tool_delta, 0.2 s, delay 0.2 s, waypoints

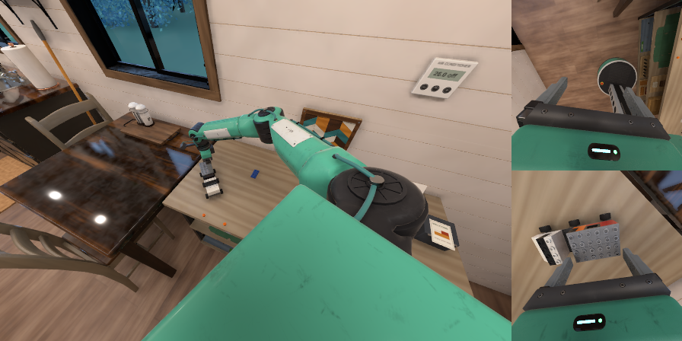R -254 677 643, 0 100 1, -38 -1 92, 98. L -500 296 -112, 0 100 0, 70 0 72, 110. Base. Head -46 49. Camera 796, 0 75 66, 100 0 0

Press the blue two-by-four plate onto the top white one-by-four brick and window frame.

R403471497500500534486 L500500500500500500500 B500500500
